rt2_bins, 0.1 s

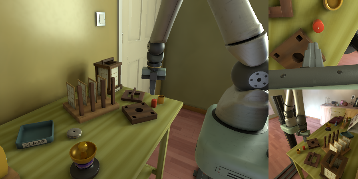R 406 -114 99, 0 -1 -100, -93 -37 0, 0. Base. Camera 122 605 442, 43 -81 -40, -87 -49 4

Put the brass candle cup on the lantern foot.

0 128 126 128 128 128 128 162 128 128 128
